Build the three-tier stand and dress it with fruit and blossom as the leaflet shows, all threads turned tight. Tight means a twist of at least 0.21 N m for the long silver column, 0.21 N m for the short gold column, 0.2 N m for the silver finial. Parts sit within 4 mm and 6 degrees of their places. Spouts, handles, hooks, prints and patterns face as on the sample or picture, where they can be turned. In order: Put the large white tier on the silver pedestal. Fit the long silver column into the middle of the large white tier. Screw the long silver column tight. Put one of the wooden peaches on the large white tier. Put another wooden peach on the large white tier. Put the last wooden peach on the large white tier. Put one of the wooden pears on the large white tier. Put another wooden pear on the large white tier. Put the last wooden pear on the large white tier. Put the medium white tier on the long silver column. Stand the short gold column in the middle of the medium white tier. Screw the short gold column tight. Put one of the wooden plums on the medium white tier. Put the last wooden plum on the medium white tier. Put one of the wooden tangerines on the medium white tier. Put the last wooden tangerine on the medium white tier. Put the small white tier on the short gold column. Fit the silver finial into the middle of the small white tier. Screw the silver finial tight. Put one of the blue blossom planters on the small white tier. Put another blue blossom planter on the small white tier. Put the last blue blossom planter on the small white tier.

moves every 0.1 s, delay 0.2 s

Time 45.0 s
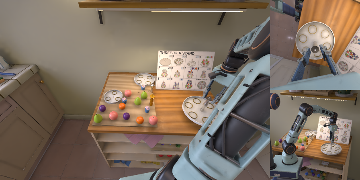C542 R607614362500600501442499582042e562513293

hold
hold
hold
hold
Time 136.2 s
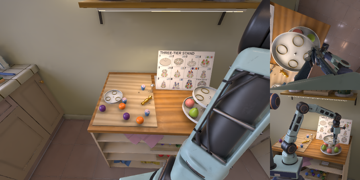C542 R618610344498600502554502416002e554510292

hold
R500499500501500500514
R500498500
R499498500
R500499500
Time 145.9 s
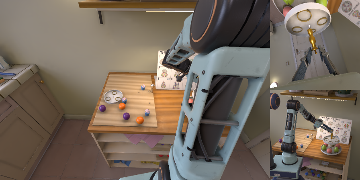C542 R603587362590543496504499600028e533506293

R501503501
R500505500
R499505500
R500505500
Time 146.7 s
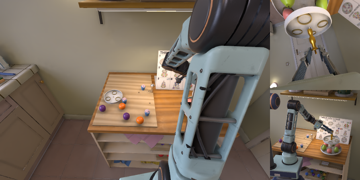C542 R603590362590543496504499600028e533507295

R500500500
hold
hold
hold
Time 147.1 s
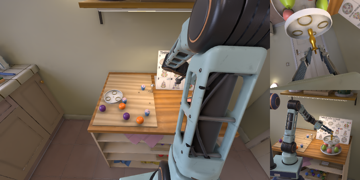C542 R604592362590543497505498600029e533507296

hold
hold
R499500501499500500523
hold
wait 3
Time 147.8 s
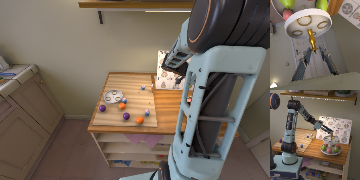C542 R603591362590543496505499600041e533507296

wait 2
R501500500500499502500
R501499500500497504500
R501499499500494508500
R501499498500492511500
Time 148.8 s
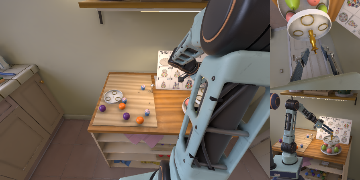C542 R604591362584555504495499600052e534504285

R502499500497490515500
R502499500496490515500
R502499500496489515500
R502499499495489515500
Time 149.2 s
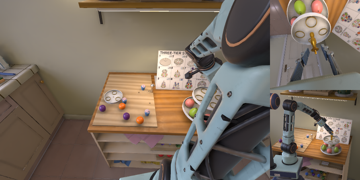C542 R605591362565574515478499598052e534502275

R502499500494489515500
R502500501494489515500
R501501501494489514500
R501500500493488514500
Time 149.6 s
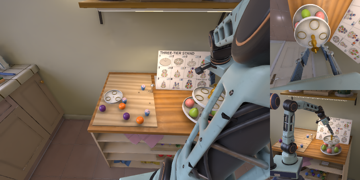C542 R606590361544588518463500593052e536502275

R501500501492488514500
R502501501492489513500
R501501501492490512500
R501500501492490511500
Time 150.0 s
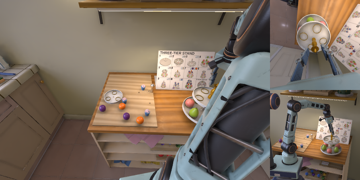C542 R606590362522597514448499585052e541504282

R501500501493492509500
R501501500494494506500
R500500500496496504500
R500500500498498503500
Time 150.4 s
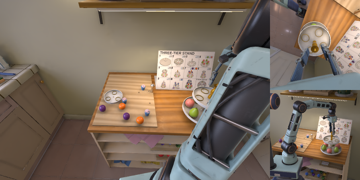C542 R607590362504600505436499577052e549508291

R500500500499499501500
R500500500
hold
hold
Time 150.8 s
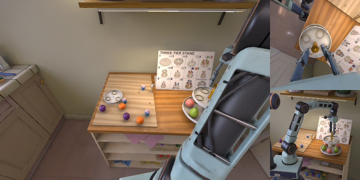C542 R607590362499600500433499574052e552510294

R500500500500500500460
R500500500500500500460
R500500500500500500460
R500500500500500500460
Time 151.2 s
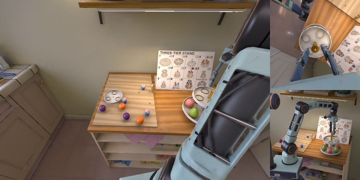C542 R607590362500600500433499574050e552510294

R500500500500500500466
hold
hold
hold
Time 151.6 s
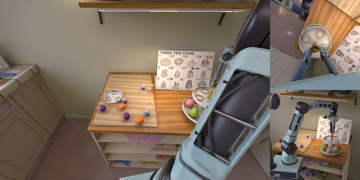C542 R607590362500600500433499574029e552510294

R500502500500525500500
R500503500500550500500
R500503500500560500500
R500504500500560500500
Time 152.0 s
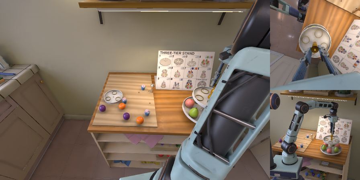C542 R607590362500600501453499588029e552510294

R500504501500561500500
R500504501500561500500
R500504501500561500500
R500504502500561500500
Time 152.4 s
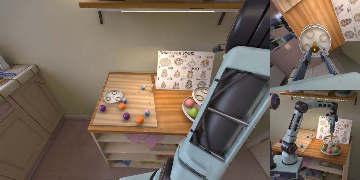C542 R607590362500600501529499596029e550510296

R501504502500560500500
R501504502500560500500
R501504502500561500500
R502504503500561500500
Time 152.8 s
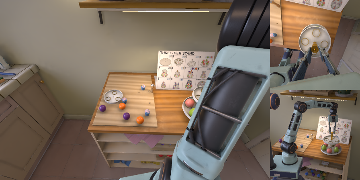C542 R607590362500600501593500538029e548510298

R502504503500560500500
R502504502500560500500
R502504502500561500500
R503504502500561500500
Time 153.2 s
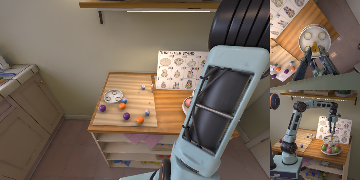C542 R607590362500600500581500441029e545511300

R503504501500561500500e491504511
R503504501500561500500
R502504501500561500500
R503504500500560500500
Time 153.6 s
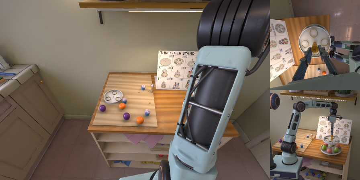C542 R606590362499600500504500400029e542512304

R503503500500562500500
R503503500499562499500
R503503499499561499500
R503503499499561500500
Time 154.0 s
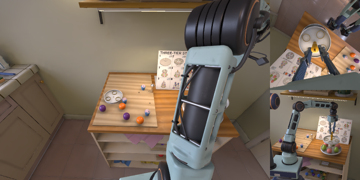C542 R606590362499600501425500434029e539513307

R502503499499561500500
R502503499499558500500
R502502499499538500500
R501502499499517500513
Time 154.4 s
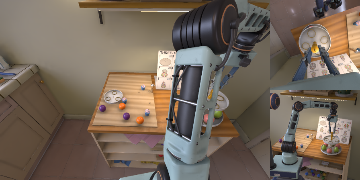C542 R607590363500600501402499518029e535516312

hold
R501501499
hold
R500500500500496500500
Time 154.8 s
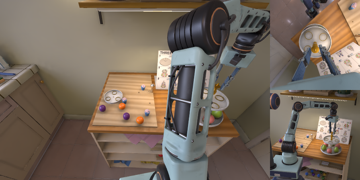C542 R607591362500600501409500542036e533518314

R500500500500476500500e502498497
R500499499500454500500
R500498500500444500500
R500499500500441500500
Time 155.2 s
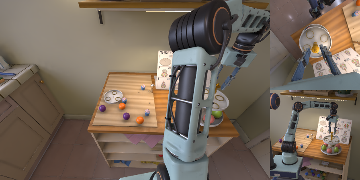C542 R607591362500600500402500519042e534517314

R500500500500441500500
R500500500500442501500
R500500500500441501500
R500500500501440500500
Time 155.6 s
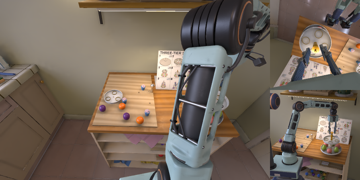C542 R607590362500600500422500437042e537514308

R500500500501441500500
R500500500500442500500
R500501500500442500500
R500500500500441500500
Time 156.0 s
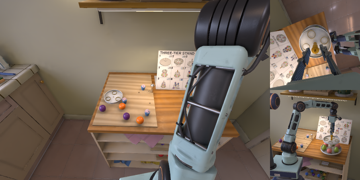C542 R607590362500600501500501400042e541512304

R500499500500442500500
R500500500500440500500
R500501500500440500500
R500500500500441501500
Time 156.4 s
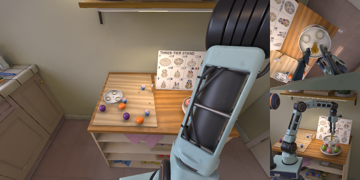C542 R607590362500600500576500436042e544511301

R500500500500441500500
R500500500501442500500
R500500500501441500500
R500500500500441500500
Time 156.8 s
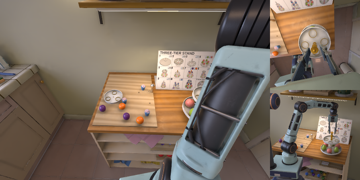C542 R607590362500600500598500519042e547510298

R500500500500441500500
R500500500500441500500
R500500500500442500500
R500500500500441500500
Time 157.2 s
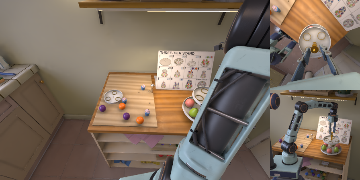C542 R607590362500600501549500587042e550510296

R500500500500441500500e502500498
R501500500501443500500
R500500500501457500500
R500500500500473500460
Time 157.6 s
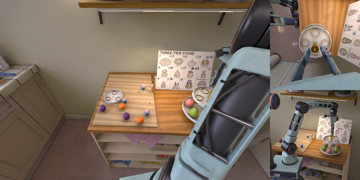C542 R607590362500600500463500593042e551510295

R500500500500486500460
R500500501500495500460
R500500500
R500500499500501500500
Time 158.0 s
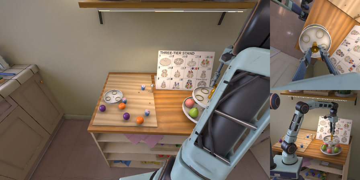C542 R607590362499600501433499574030e552510294

hold
hold
hold
R500502499500525500500
R500503499500550500500
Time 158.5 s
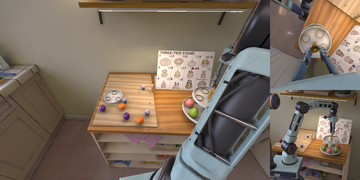C542 R607590362500600501433499574029e552510294

R500504500499560500500
R500504500499561500500
R500504500500561500500
R500504501500561500500
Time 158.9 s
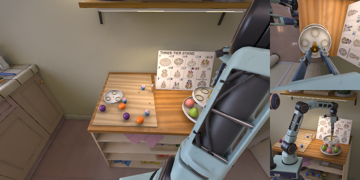C542 R607590362500600501484499599029e551510295

R500504501499560500500
R500504502500561500500
R500504502500562500500
R501504502500561501500
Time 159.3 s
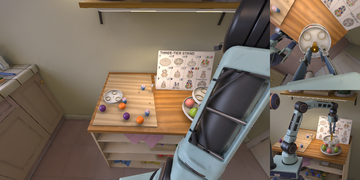C542 R607590362500600501567500574029e549510297

R501504503500561501500
R501504503500561500500
R502504502500561500500
R502504502500561500500
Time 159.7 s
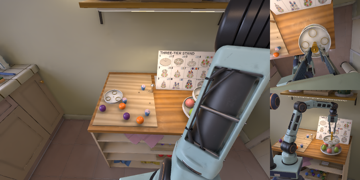C542 R607590362500600501600500504029e547510299

R503504502500561500500e492504511
R503504502500561500500
R503504502500561500500
R503504501500561500500
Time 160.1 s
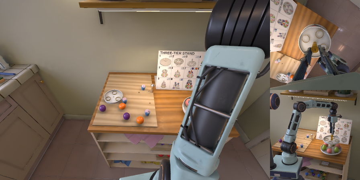C542 R606590362500600500566500425029e544511302

R503504501500561500500
R503504500500561500500
R504504500500561500500
R504504500499561499500
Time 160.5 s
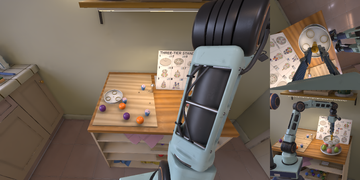C542 R606590362499600500471500404029e541513305

R503504499499561499500
R503503499499561500500
R503503498499561500500e489510517
R502503498499557500500
